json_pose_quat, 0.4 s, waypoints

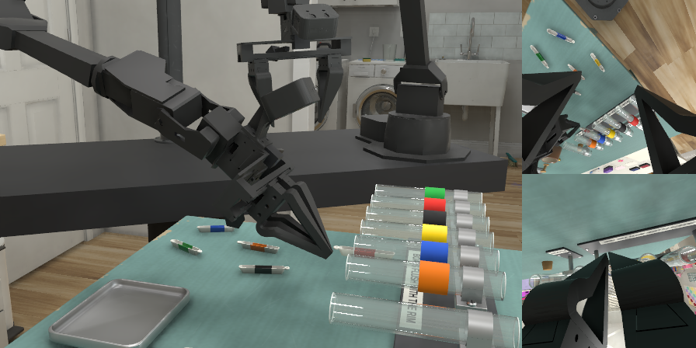R 571 40 68, 46 62 -63, -82 57 -5, 2. L 343 96 164, 5 5 -100, 5 100 5, 66. Camera 1050 -171 273, -93 28 -25, 29 96 0
{"right": {"position": [0.571, 0.040, 0.068], "rotation": [0.390, -0.429, 0.795, 0.182], "gripper": 0.002}, "left": {"position": [0.343, 0.096, 0.164], "rotation": [0.026, 0.027, 0.999, 0.026], "gripper": 0.066}}

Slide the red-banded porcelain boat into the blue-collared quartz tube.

{"right": {"position": [0.585, 0.059, 0.069], "rotation": [0.388, -0.428, 0.796, 0.181]}, "left": {"position": [0.343, 0.095, 0.164], "rotation": [0.027, 0.027, 0.999, 0.026]}}
